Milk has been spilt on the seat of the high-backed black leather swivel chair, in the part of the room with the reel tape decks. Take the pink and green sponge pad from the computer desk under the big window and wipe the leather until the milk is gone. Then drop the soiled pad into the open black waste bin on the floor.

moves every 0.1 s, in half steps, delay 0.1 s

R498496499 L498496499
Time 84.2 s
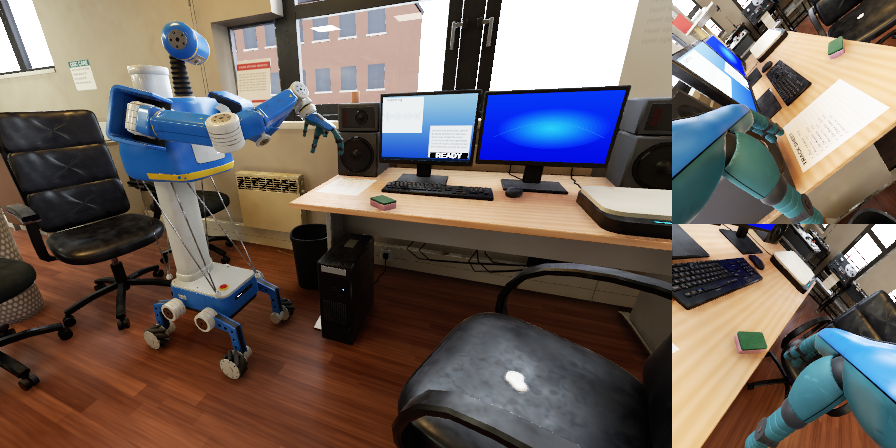C522 R489542542500600500593500462096t515488623i521606624m504606625e415518488 L469538657500600500407500538096t515512623i521394624m504394625e388540694

B502498501
B506492502
B513484504
R497500492 B519476506
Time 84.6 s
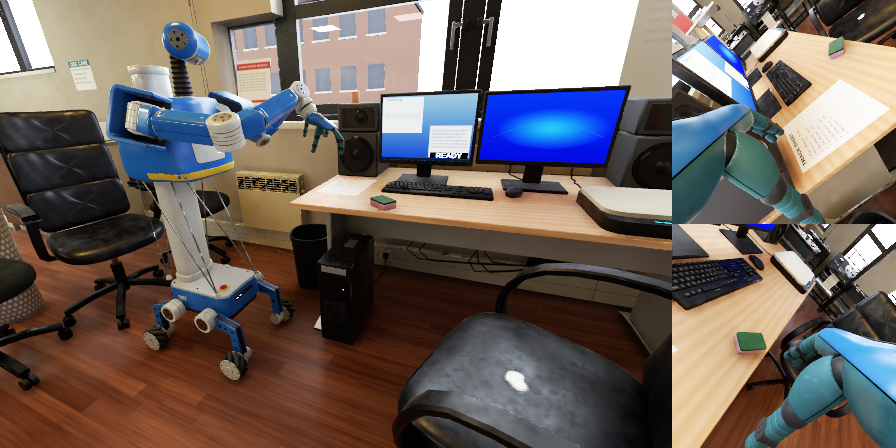C522 R491541540500600499593500463096t515488623i521606624m504606625e417518485 L470538655500600499407500537096t515512623i521394624m504394625e389540690

B526469508
B531462509
B535457511
L497496496 B539454512
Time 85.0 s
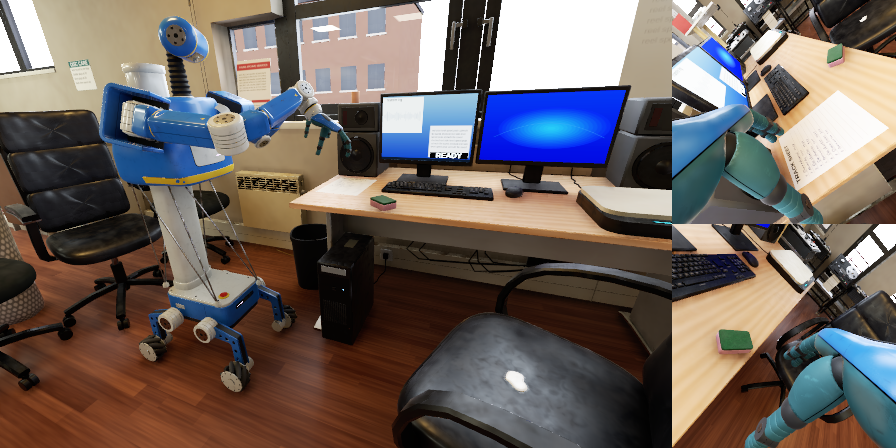C522 R497542524500600500594500465096t515488623i521606624m504606625e425518467 L474538638500600500406500535096t515512623i521394624m504394625e392539672

B542450513
B544448513
B544447513
B544447514
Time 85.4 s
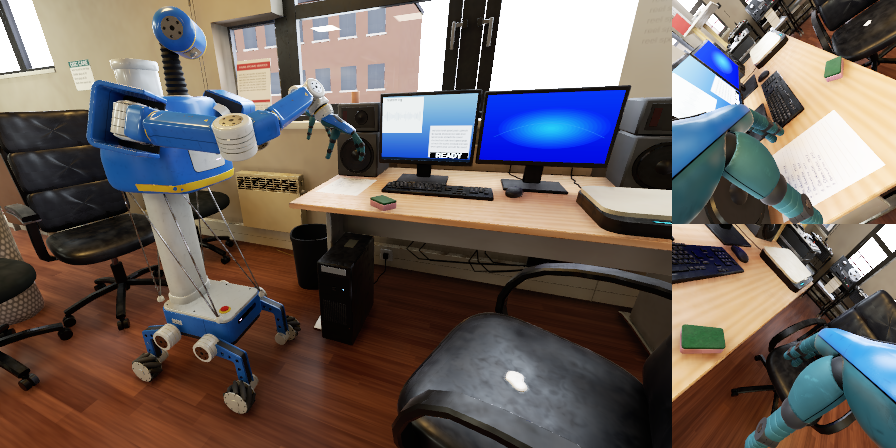C522 R508542503500600500595500469096t515488623i521606624m504606625e438518444 L480538616500600500405500531096t515512623i521394624m504394625e397540647

L497498501 B543449514
B540453512
B536456511
B532461510
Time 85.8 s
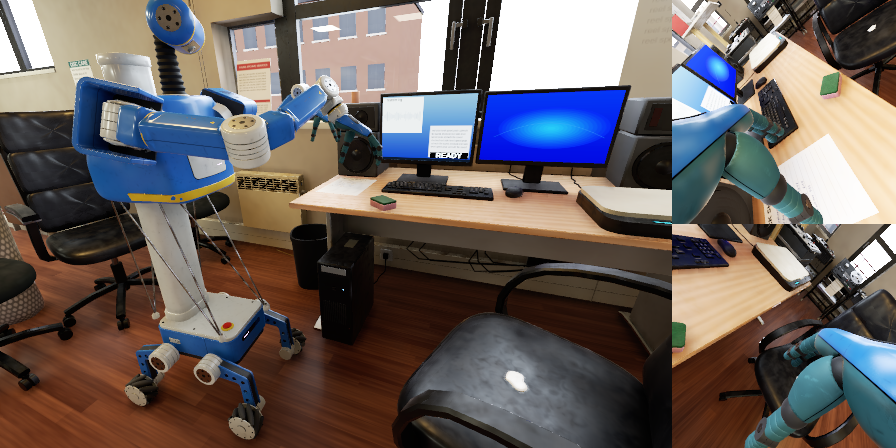C522 R518542485500600500596500472096t515488623i521606624m504606625e449518427 L486538598500600500404500528096t515512623i521394624m504394625e401540629

B527467508
B521474506
B515482505
B508490503
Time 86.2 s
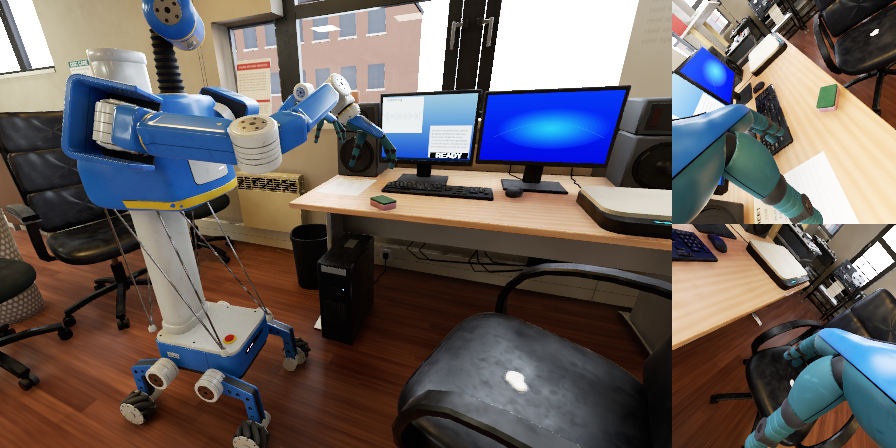C522 R526542472500600500597500475096t515488623i521606624m504606625e459518411 L491538584500600500403500525096t515512623i521394624m504394625e405540610

hold
hold
hold
hold
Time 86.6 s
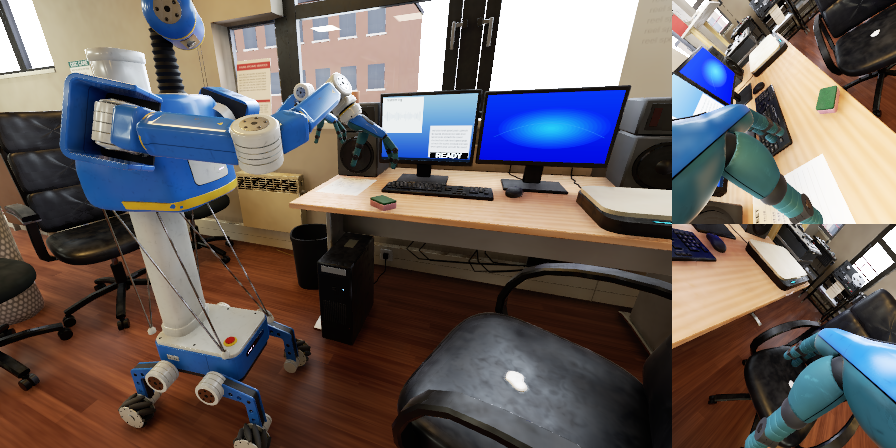C522 R526542473500600500597500475096t515488623i521606624m504606625e460518410 L491538585500600500403500525096t515512623i521394624m504394625e406540610

hold
hold
hold
hold
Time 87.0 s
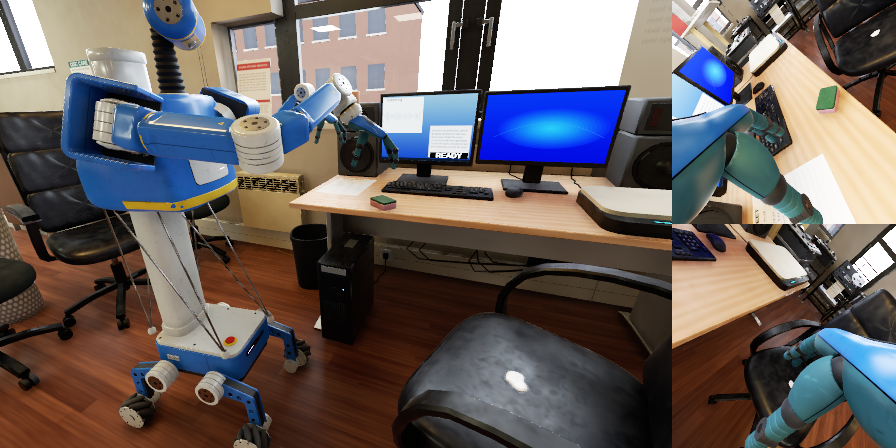C522 R526542473500600500597500475096t515488623i521606624m504606625e460518410 L491538584500600500403500525096t515512623i521394624m504394625e406540610

hold
hold
L512506484500494500500t500496501i500505501m500505500
L531518469500486500500
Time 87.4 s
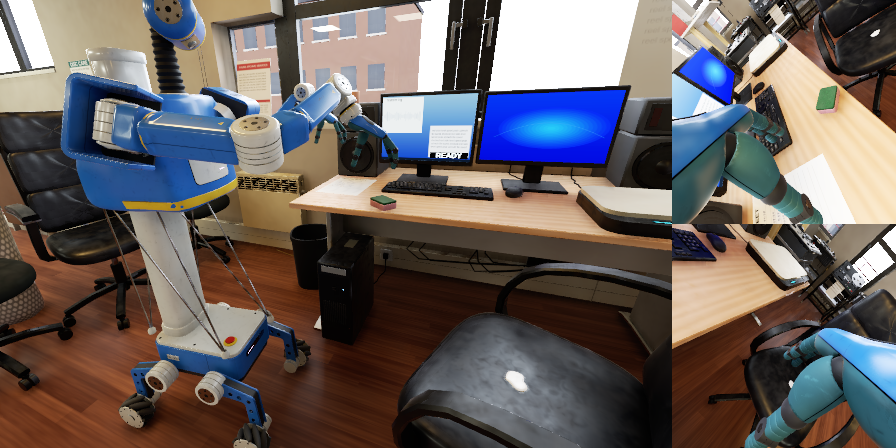C522 R526542473500600500597500475096t515488623i521606624m504606625e460518410 L492539583500600500403500524096t515511623i521396625m504395625e406540610

L552530450500478500500i500507501m500505500
L566538439501472498500t500494500i500505500m500505500
L571544433501470498500m500505500
L572544431501470498500t500488502i500506501
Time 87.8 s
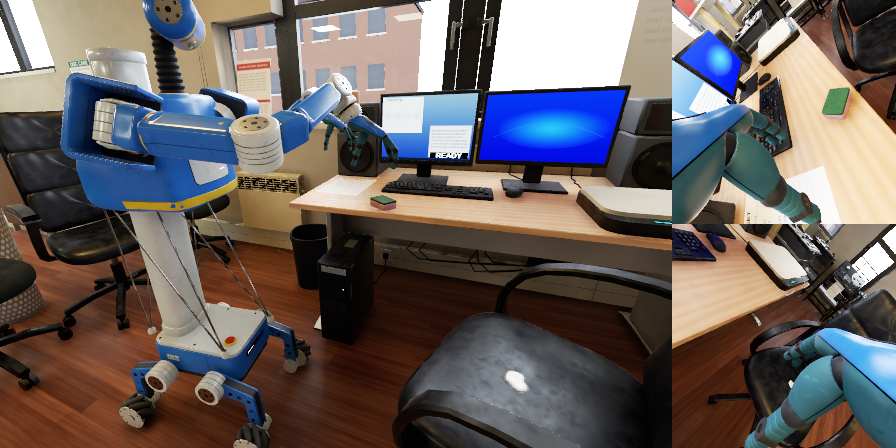C522 R526542473500600500597500475096t515488623i521606624m504606625e460518410 L502545574499600500400499509089t515505624i521403626m504401625e412537610

L572544431499470497500t500498500i500501500m500501500
L574544432499468497500i500499500m500501500
L574544432499468497500t500504499e597490470
L574542432501468498500e602514457
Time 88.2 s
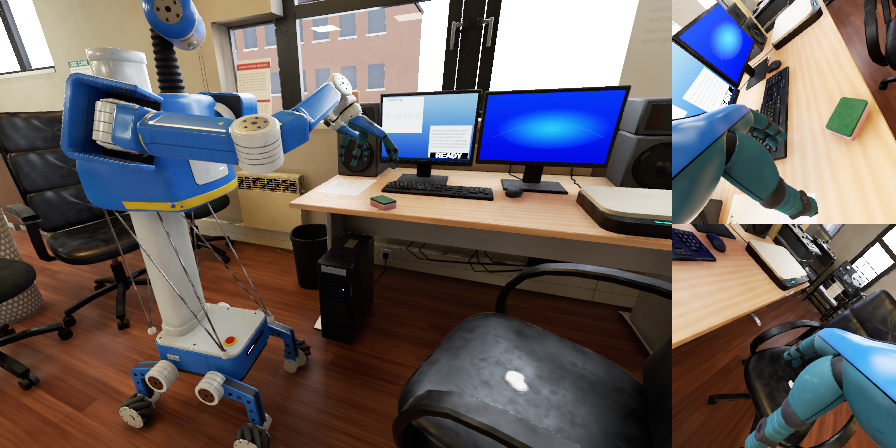C522 R526542473500600500597500475096t515488623i521606624m504606625e460518410 L517555561499600500401499488082t515501625i521404626m504403625e427530609

L574544432499470497500
L574544432499470497500
L569544434500468500500
L564542438501468498500
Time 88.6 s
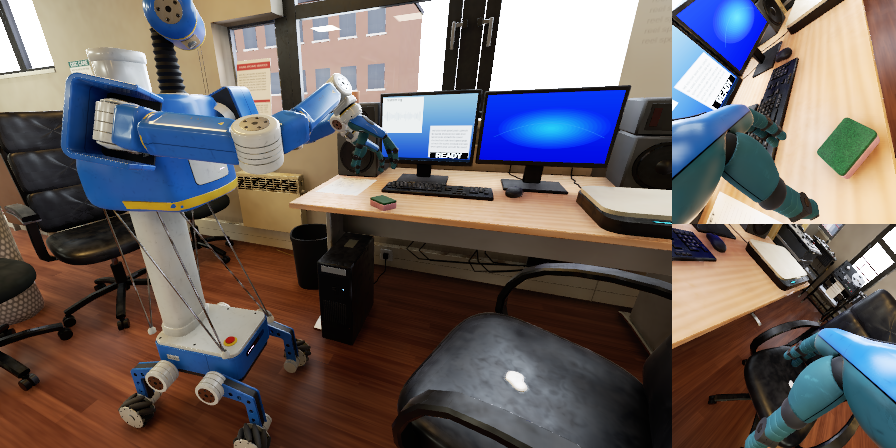C522 R526542473500600500597500475096t515488623i521606624m504606625e460518410 L534565547499600500407499464084t515503624i521404626m504404625e452537595

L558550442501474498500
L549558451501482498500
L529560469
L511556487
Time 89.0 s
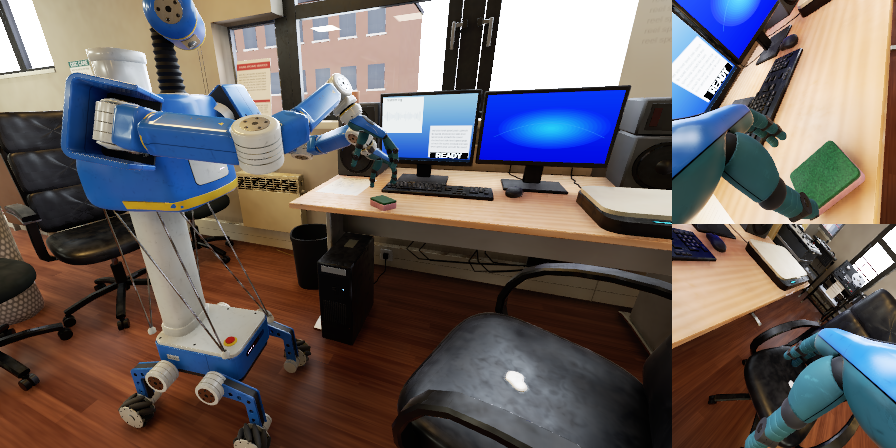C522 R526542472500600500597500475096t515488623i521606624m504606625e460518410 L544577537499600500412500452084t515503624i521404626m504404625e462545582

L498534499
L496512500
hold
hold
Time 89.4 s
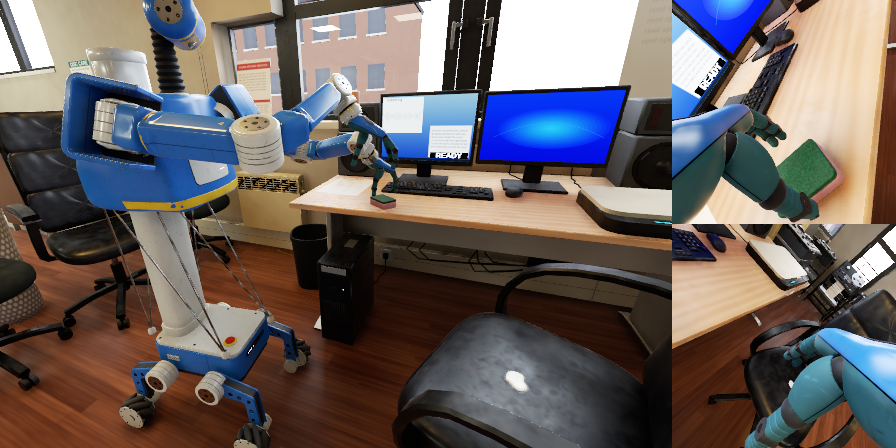C522 R526542473500600500597500475096t515488623i521606624m504606625e460518410 L544582537500600500412500452084t515503624i521404626m504404625e461547581

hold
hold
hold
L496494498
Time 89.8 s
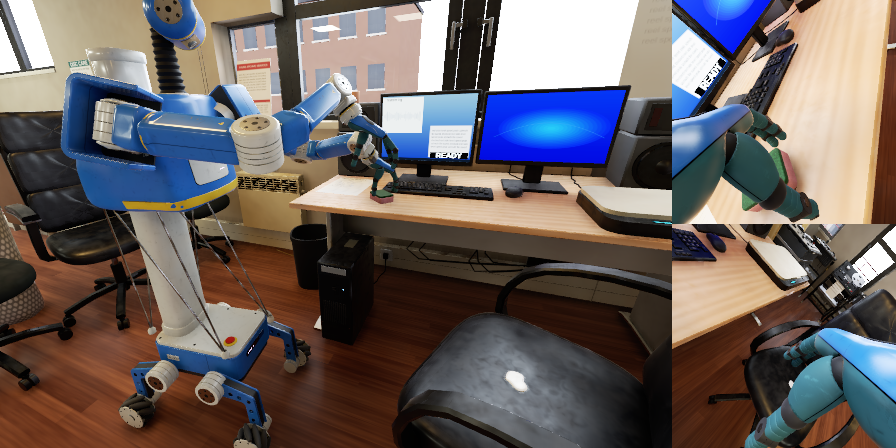C522 R526542473500600500597500475096t515488623i521606624m504606625e460518410 L544582537500600500412500452084t515503624i521404626m504404625e461547581

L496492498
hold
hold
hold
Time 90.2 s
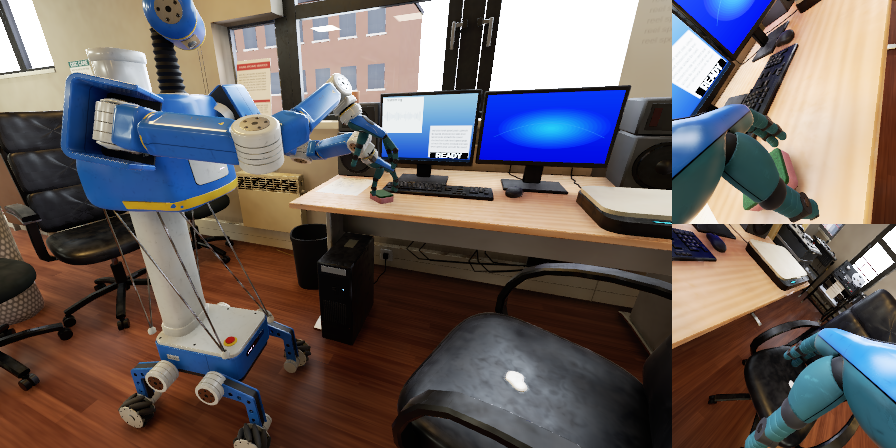C522 R526542473500600500597500475096t515488623i521606624m504606625e460518410 L544581537500600500412500452084t515503624i521404626m504404625e461547581

L497498528500504500500
L497498561498508499500
L498500581498510499500
L498500581500510500500
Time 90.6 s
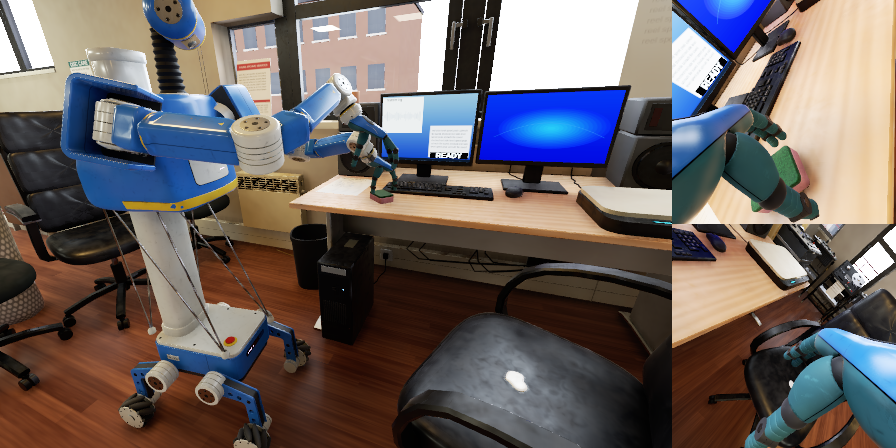C522 R526542473500600500597500475096t515488623i521606624m504606625e460518410 L544581547500600500410500456084t515503624i521404626m504404625e455545588

L498508571500510500500e467480539
L498518557500508500500e471486531
L499528533
L498532513500502500500
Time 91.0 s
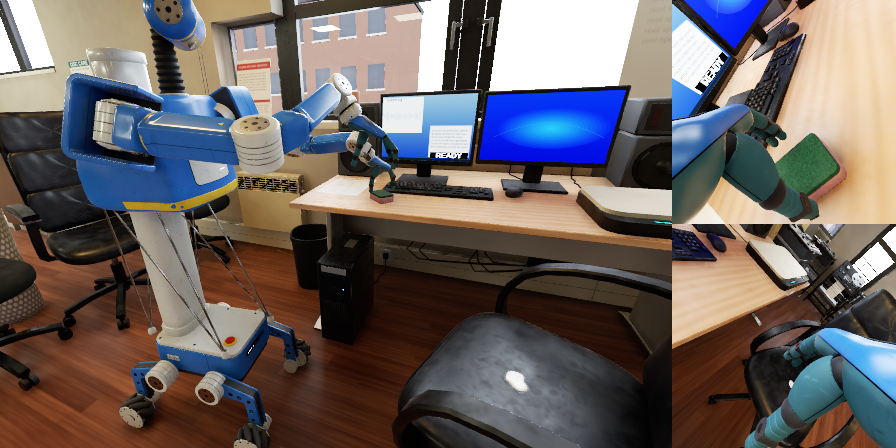C522 R526542473500600500597500475096t515488623i521606624m504606625e460518410 L544585559500600500408500461084t515503624i521404626m504404625e450542594

L498536499
L498534499
L496522498
L496508498
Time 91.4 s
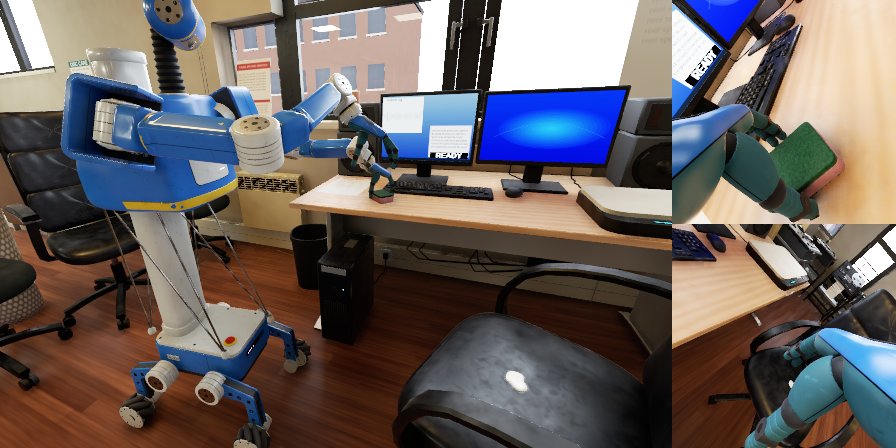C522 R526542473500600500597500475096t515488623i521606624m504606625e460518410 L544592559500600500408499461084t515503624i521404626m504404625e449545593

hold
hold
hold
Lt500494500i500504500m500505500
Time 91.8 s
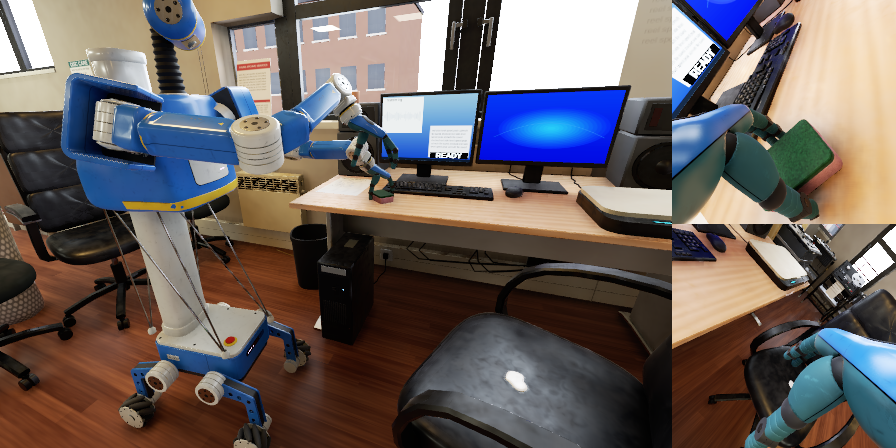C522 R526542473500600500597500475096t515488623i521606624m504606625e460518410 L544592559500600500408500461084t515503624i521404626m504404625e449545593

hold
Li500504500m500505500
Lt500495500i500504500m500505500
Lt500495500i500504500m500505500
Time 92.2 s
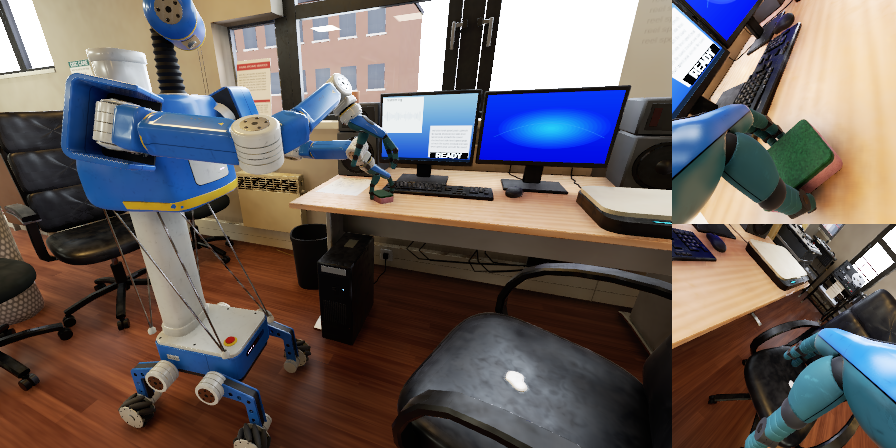C522 R526542473500600500597500475096t515488623i521606624m504606625e460518410 L544592559500600500408500461073t516497624i521408626m504409625e449545593

Lt500495500i500504500m500505500
Lt500495500i500504500m500505500
Lt500495500i500504500m500505500
Lt499500500i500504500m499500500
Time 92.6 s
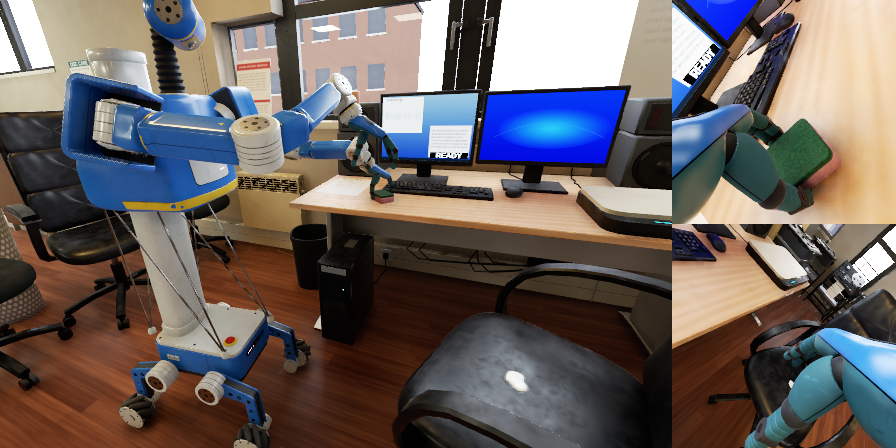C522 R526542473500600500597500475096t515488623i521606624m504606625e460518410 L544592559500600500408500461064t516492624i521413626m504414625e449545593

Li500504500m500499500
Li500499500m500501500
Lt501491500i500503500m500503500
Lt501482499i500508500m500506500
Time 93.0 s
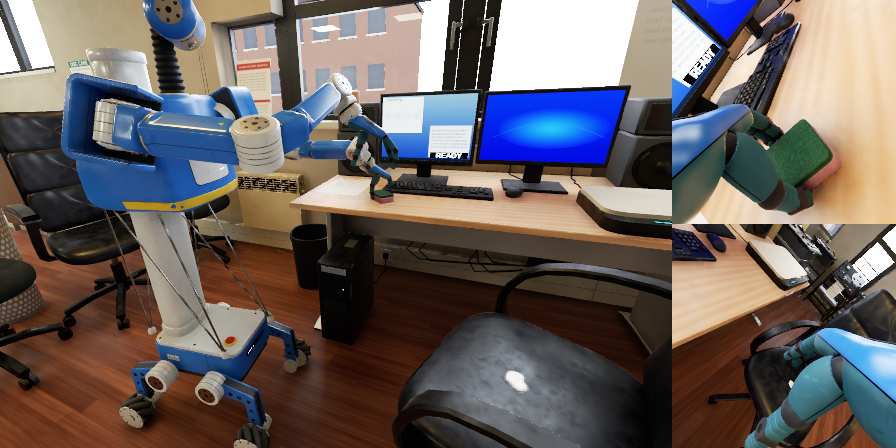C522 R526542473500600500597500475096t515488623i521606624m504606625e460518410 L544592559500600500408500461063t515493624i521415626m504414625e449545593

Lt501477498i500514499m500508499
L498486499
L498468499t501479497i500515498m500510498
L492448494i499515498m500511498
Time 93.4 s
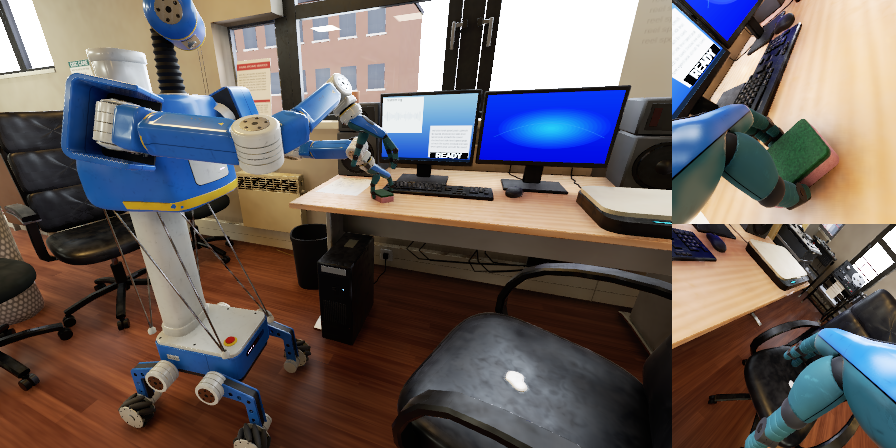C522 R526542473500600500597500475096t515488623i521606624m504606625e460518410 L544590559500600500408500461054t515486625i521418625m504417625e449544593

L481432484501502498500t501480496i499515498
L472436475500512500500
L465456467500526500500
L459480462500536500500
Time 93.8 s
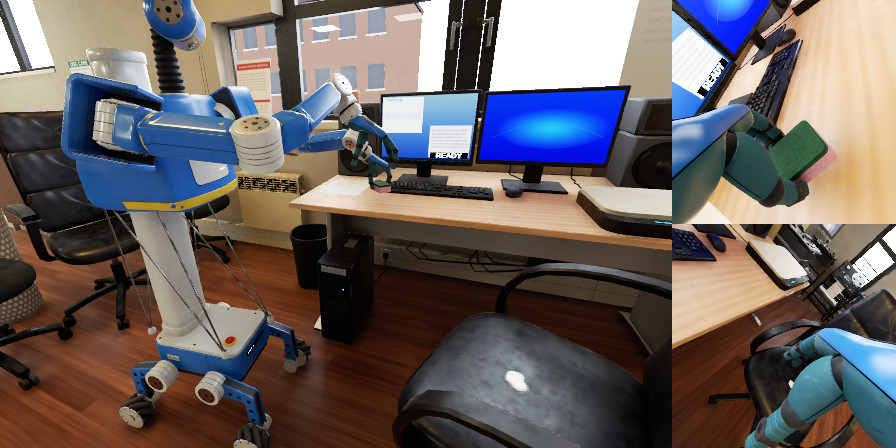C522 R526542473500600500597500475096t515488623i521606624m504606625e460518410 L539579555500600500405500469046t515482624i521422625m504422625e448540596

L451494455500540500500t501481497i500514498m501509499
L446498451500540500500
L443498447500538500500t501481497i500514498m500509499e477484520
L446498451500536500500e481484515
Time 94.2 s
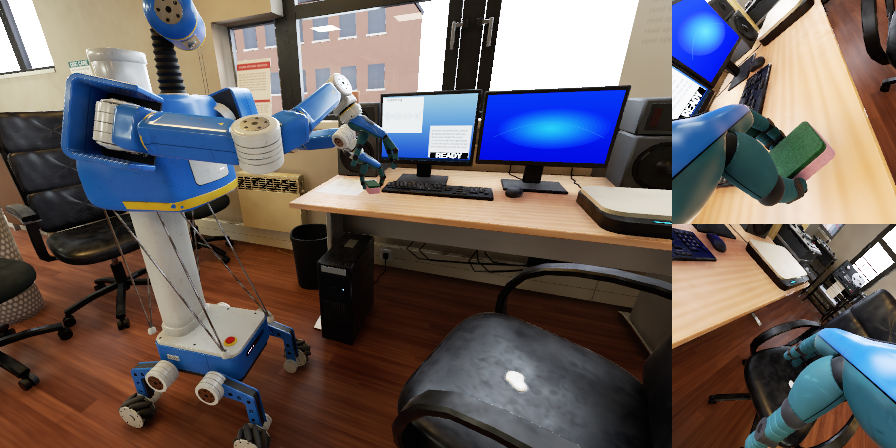C522 R526542473500600500597500475096t515488623i521606624m504606625e460518410 L531579547501600500400501492040t515480624i521425625m504424625e444538599

L455498460500530500500
L470498474499520502500
Lt501481495i500514497m501509498
L495498497
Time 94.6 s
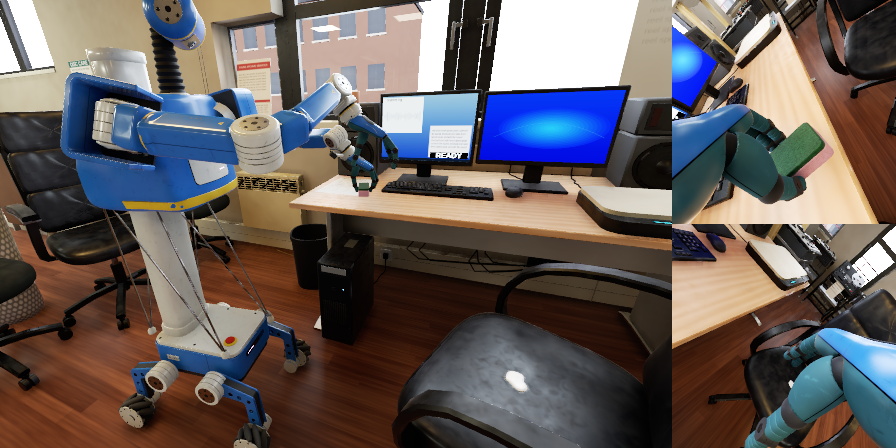C522 R526542473500600500597500475096t515488623i521606624m504606625e460518410 L524579540500600500401500510036t515477624i521427625m504427625e440536602

L498498499500500500500
hold
hold
B505500494
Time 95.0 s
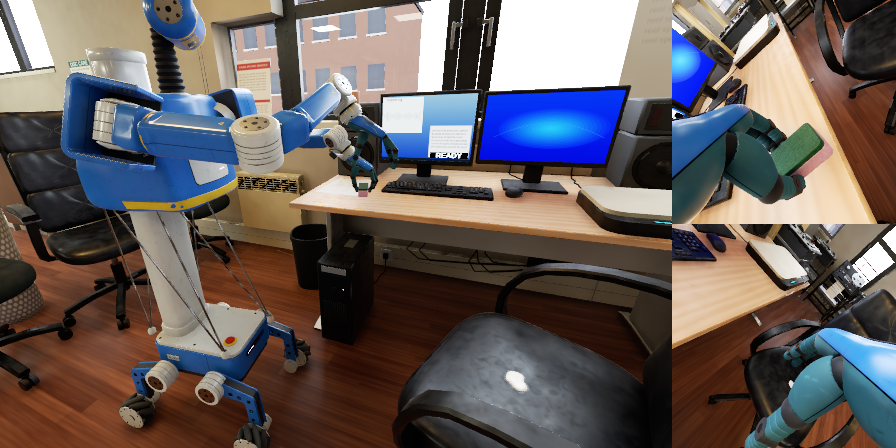C522 R526542473500600500597500475096t515488623i521606624m504606625e460518410 L523579540500600500401500511032t515476624i521429625m505429625e440536602

B515501484
B526503473
B536504462
B545504452
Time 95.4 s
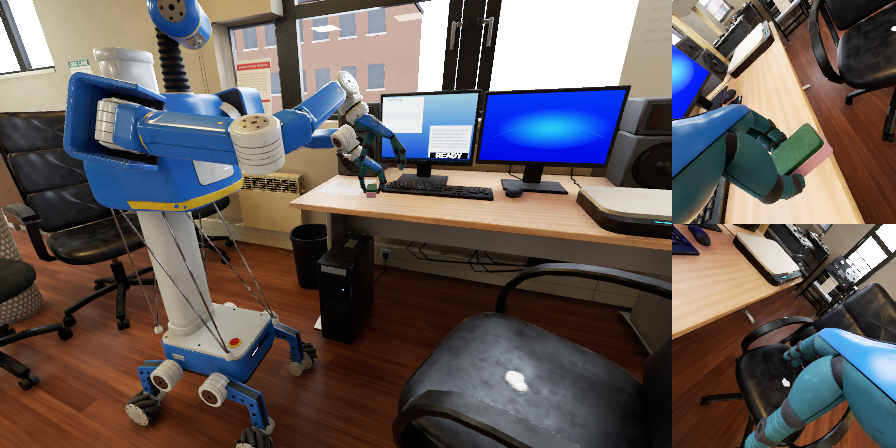C522 R534542460500600500595500468096t515488623i521606624m504606625e464518402 L537579527500600500402500518031t515475623i521429625m505429625e459536595

B553503443
B559503437
L496494496 B565504431
B567504428
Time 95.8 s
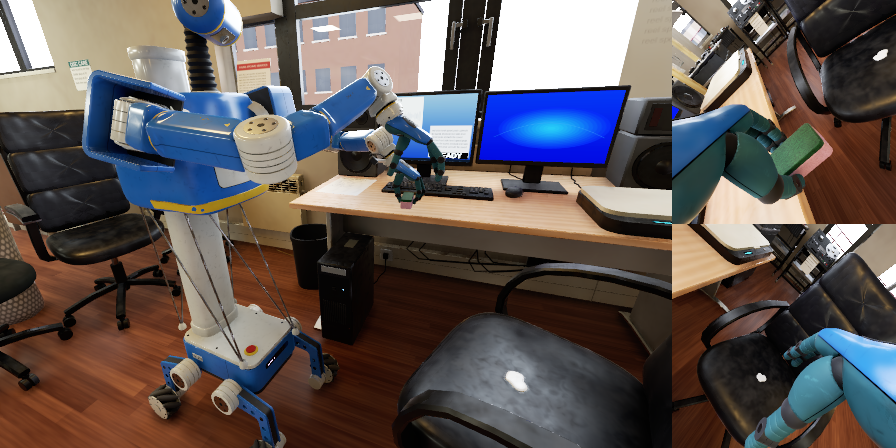C522 R549542430500600500588500453096t515488623i521606624m504606625e469518387 L562579496500600500406500533031t515475623i521429625m505429625e490536579

B568503426
B568503427
B565504430
B561504434
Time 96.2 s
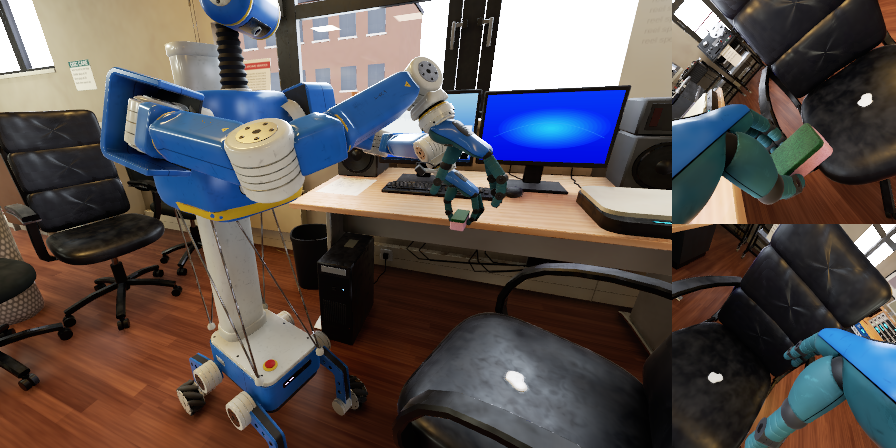C522 R562542386500600500576500435096t515488623i521606624m504606625e474518361 L589580448500600500415500553031t515475623i521429625m505429625e536536545

B556504440
B548503448
B539503457
B530503467
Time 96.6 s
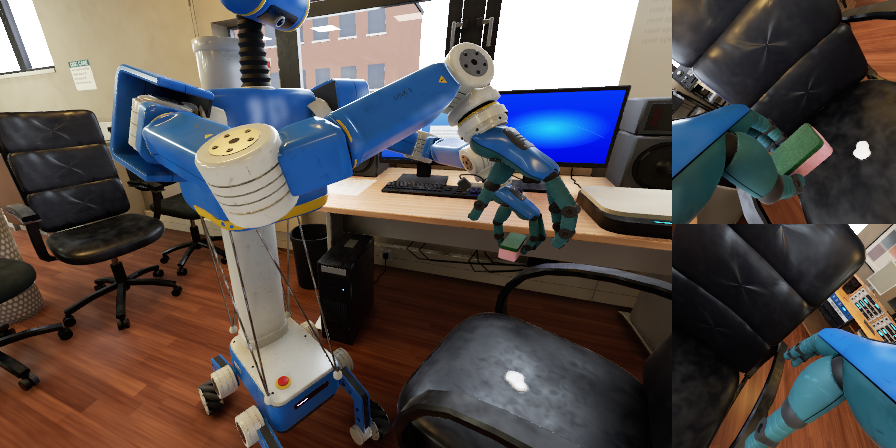C522 R565542350499600500564501423096t515488623i521606624m504606625e474518340 L602580406500600500425500567031t515475623i521429625m505429625e568536510

B519502479
B508501491
hold
hold
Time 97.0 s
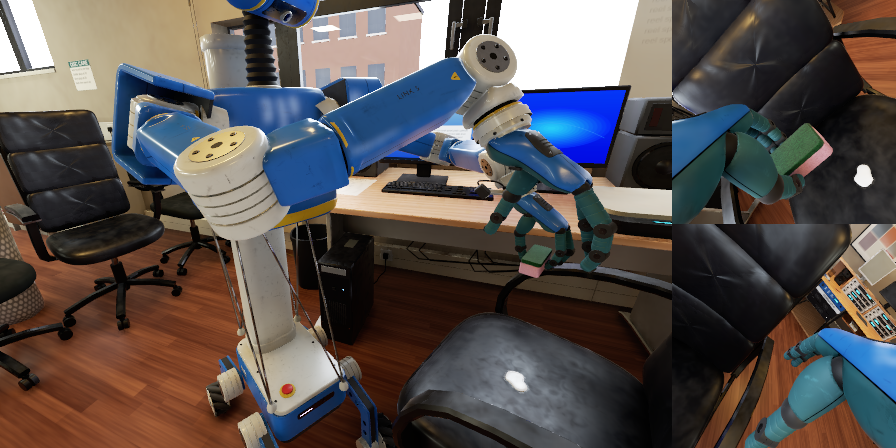C522 R564542340500600500560500420096t515488623i521606624m504606625e473518332 L604579394500600500429500570031t515475623i521429625m505429625e578536495

hold
hold
hold
hold
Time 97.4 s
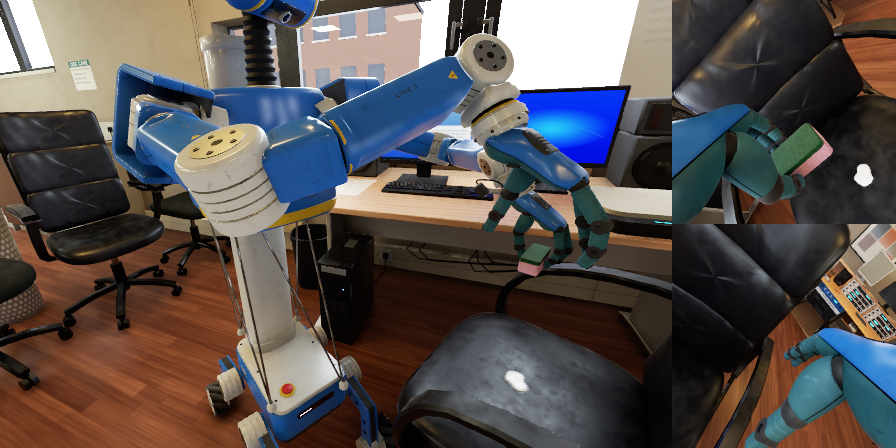C522 R564542340500600500560500420096t515488623i521606624m504606625e473518332 L604579394500600500429500570031t515475623i521429625m505429625e578536495

hold
L495534491
L495574479
L494596472
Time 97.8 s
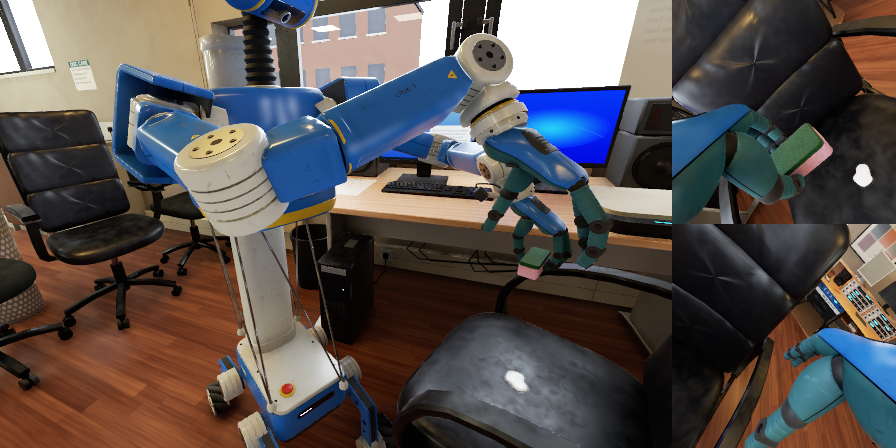C522 R564542340500600500560500420096t515488623i521606624m504606625e473518332 L603586392500600500429500570031t515475623i521429625m505429625e577540493

L494596472
L493594474
L493596474500500500500
L493594474
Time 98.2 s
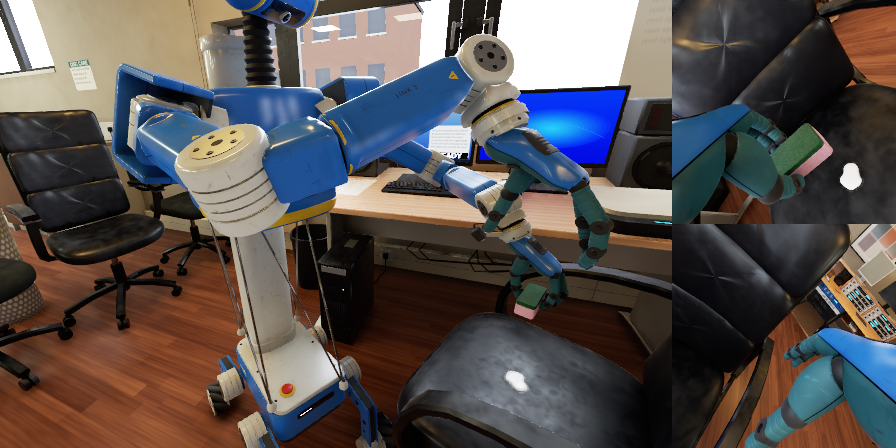C522 R564542340500600500560500420096t515488623i521606624m504606625e473518332 L603604388500600500429500570031t515475623i521429625m505429625e574549489

L493594474
L494594477
L495596479
L495598487
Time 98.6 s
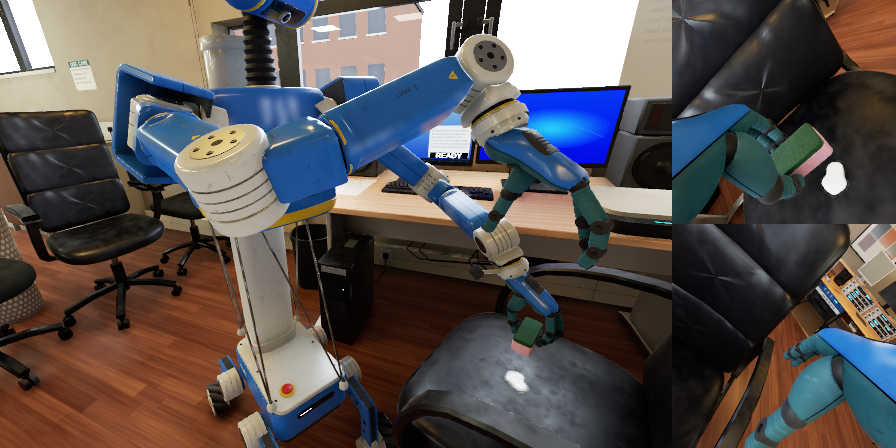C522 R564542340500600500560500420096t515488623i521606624m504606625e473518332 L602626382499600501429499570031t515475623i521429625m505429625e568562480

L496596494e478534469
L496584498
L498568499
L498548499
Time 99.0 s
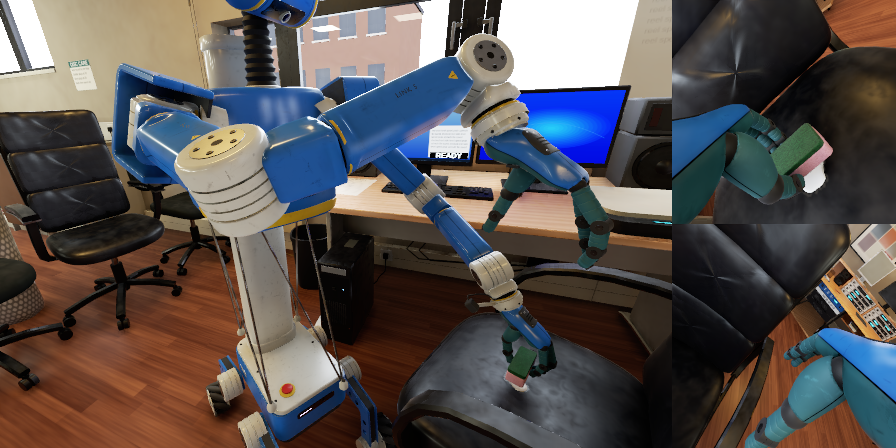C522 R564542340500600500560500420096t515488623i521606624m504606625e473518332 L602642381499600501429499570031t515475623i521429625m505429625e565567476

L497534501
L498516499
L497504505
L483500530496500496500
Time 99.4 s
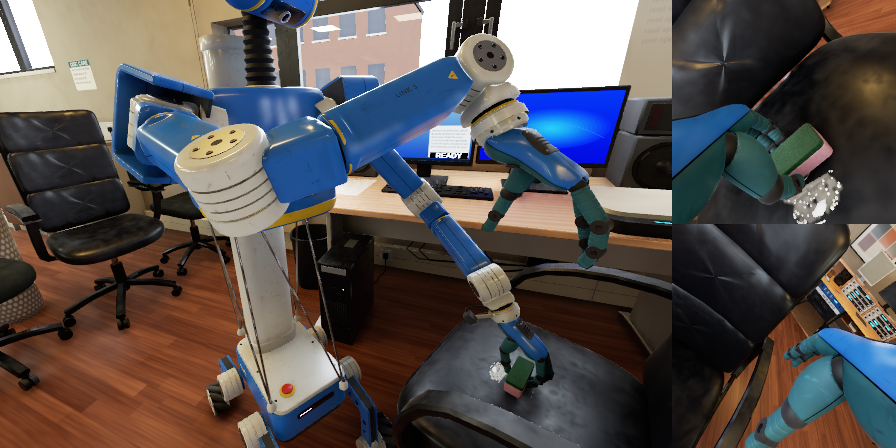C522 R564542340500600500560500420096t515488623i521606624m504606625e473518332 L602648381500600500429500570031t515475623i521430625m505429625e562570473

L465502556491500491500
L448504568491500491500
L440506557495498493500
L441504515
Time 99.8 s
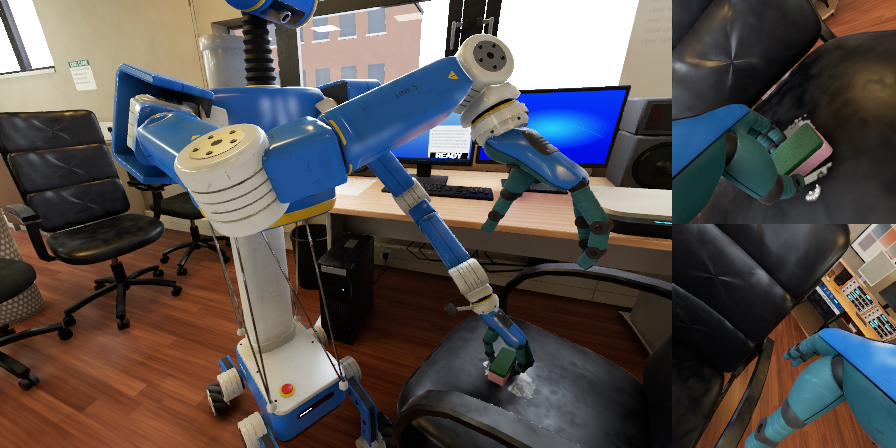C522 R564542340500600500560500420096t515488623i521606624m504606625e473518332 L595649390504600495429506570031t515475623i521430625m505429625e557572484

L451500473
L479496443502500501500
L508494430504500504500e526502430
L536494428507500508500t503483496
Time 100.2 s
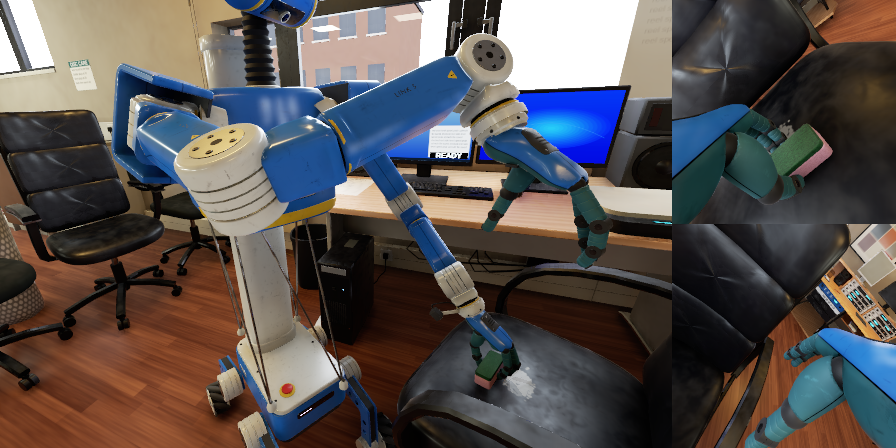C522 R564542340500600500560500420096t515488623i521606624m504606625e473518332 L588649385505600495429507570031t514476623i521431624m505430624e551576484

L552496432511500510500
L559498440509500509500
L559500444505500507500
L565502454503500504500
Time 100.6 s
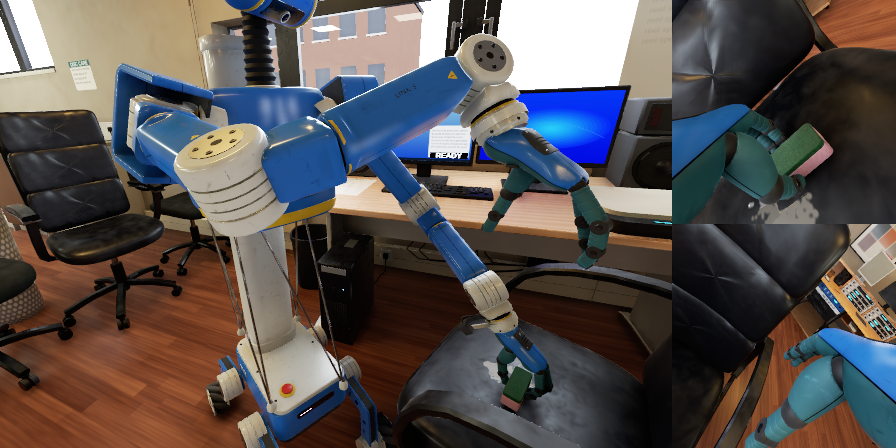C522 R564542340500600500560500420096t515488623i521606624m504606625e473518332 L598649372499600501428498570031t516476623i521430624m505430624e560573467

L570500468
L570500499
L564498529
L543498557
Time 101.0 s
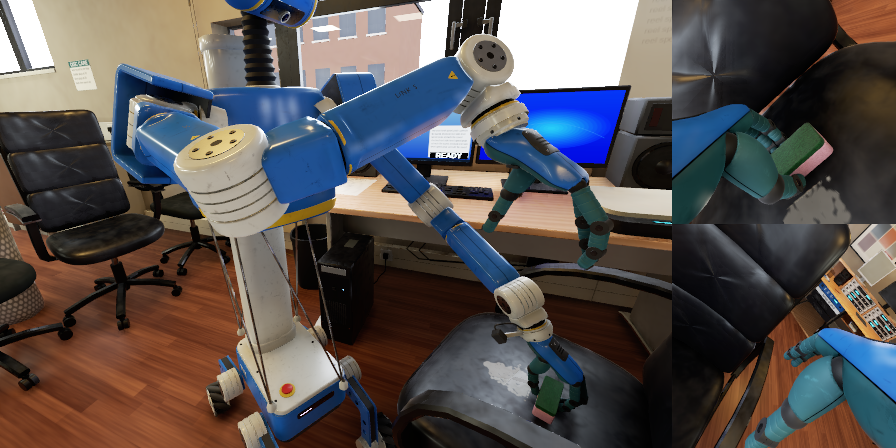C522 R564542340500600500560500420096t515488623i521606624m504606625e473518332 L613649369498600502428497570030t516476623i521430624m505430624e565568456

L516498571
L483498574
L460498572498500499500t500483496i499510498
L445498566496500496500e481508589
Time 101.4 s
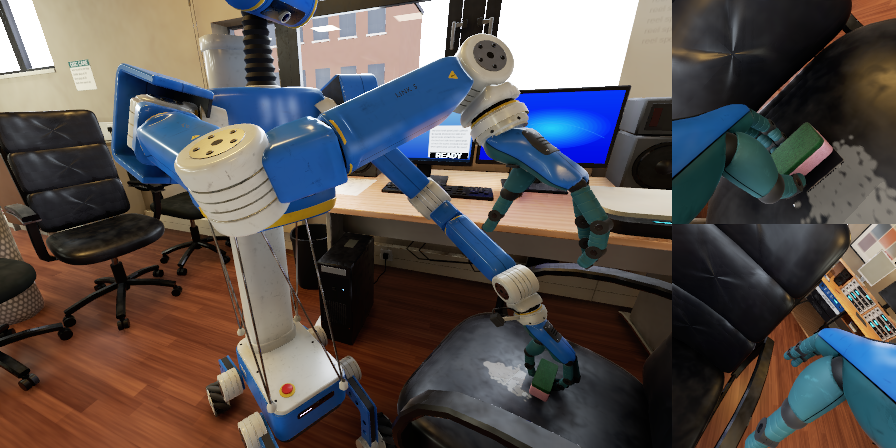C522 R564542340500600500560500420096t515488623i521606624m504606625e473518332 L614649381498600502428497570030t516475623i521430625m505430624e566568466

L438500563493500492500
L431502557489500490500
L428504551491500491500
L425504530495500493500
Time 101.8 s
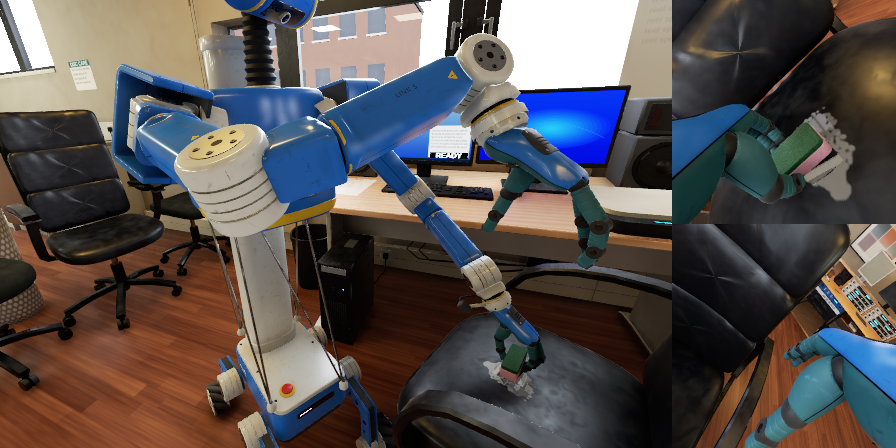C522 R564542340500600500560500420096t515488623i521606624m504606625e473518332 L602649393504600496428505570030t516475624i521429625m505429625e560570483

L427496508497500496500
L448464497
L477428497
L496406507
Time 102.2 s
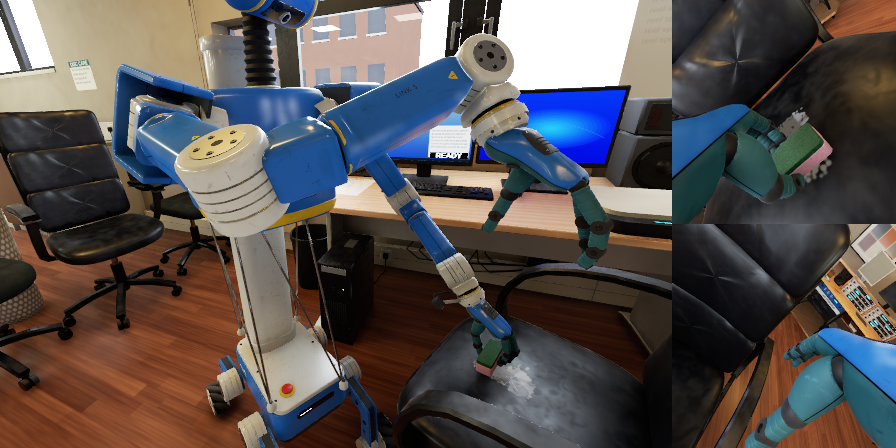C522 R564542340500600500560500420096t515488623i521606624m504606625e473518332 L591643395506600495429508570030t516475624i521429625m505429625e552572493

L500404518
L505402531500498500500e530448544
L506406546501494503500
L509408554503492504500
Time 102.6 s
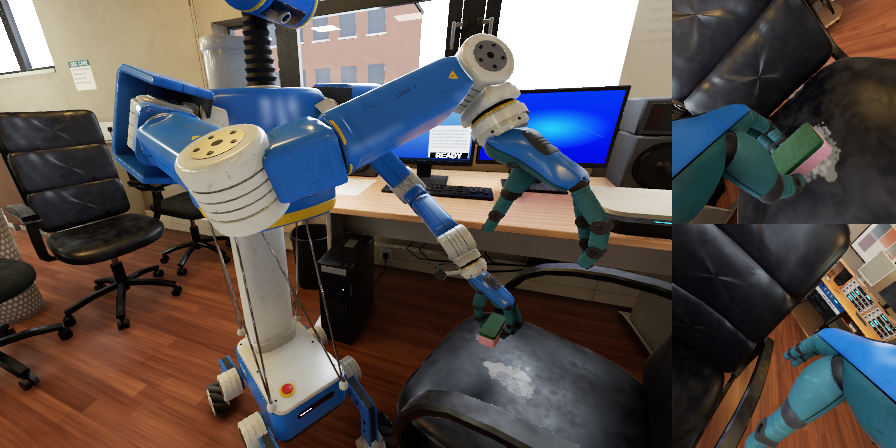C522 R564542340500600500560500420096t515488623i521606624m504606625e473518332 L592627399506600495428508569031t516475624i521429625m505429625e556566498

L508410560503490504500
L510410561503492504500
L510412561503492504500
L510410561503492504500t500484496
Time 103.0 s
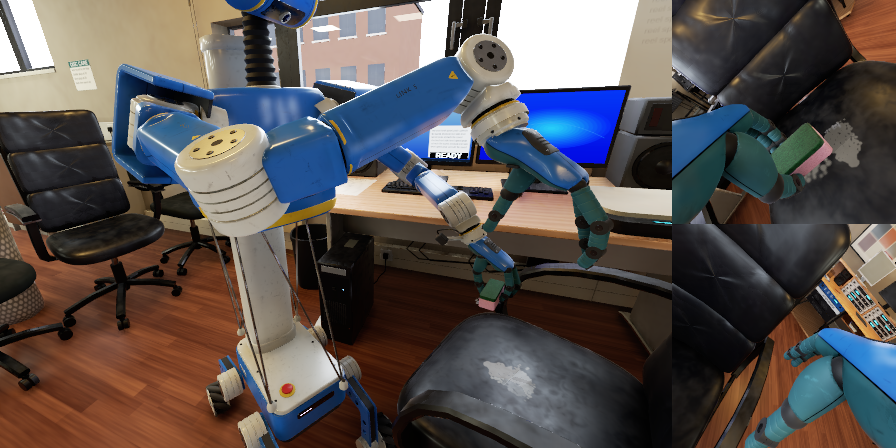C522 R564542340500600500560500420096t515488623i521606624m504606625e473518332 L594609411504600496424505565031t516475624i521429625m505429625e559553510

L509412563504492502500
L509412563504492502500
L510412561503492504500
L510412561503492504500
